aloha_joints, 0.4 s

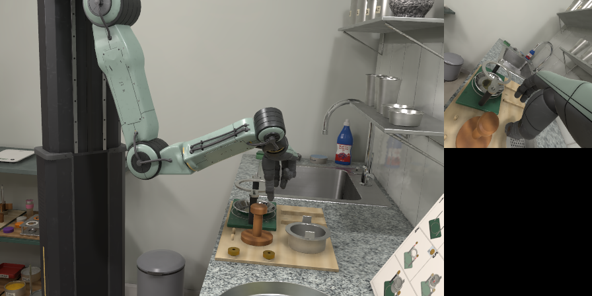R joints -32 11 107 49 -105 -67, 360 362 1073, -7 16 -99, -45 88 17, 63, tips 20 15 149, 30 97 150, 8 97 150, -13 48 80. Torso joints 833. Base. Camera 1224 -585 1466, -74 63 -22, 64 77 5
[-0.553, 0.184, 1.865, 0.849, -1.831, -1.172, 0.55, 0.020, 0.015, 0.149, 0.030, 0.097, 0.150, 0.008, 0.097, 0.150, -0.013, 0.048, 0.080, 0.833, 0.000, 0.000, 0.000]

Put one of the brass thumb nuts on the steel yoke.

[-0.364, 0.273, 1.747, 0.846, -1.893, -1.257, 0.54, 0.020, 0.015, 0.149, 0.030, 0.098, 0.150, 0.008, 0.096, 0.150, -0.013, 0.048, 0.080, 0.833, 0.000, 0.000, 0.000]
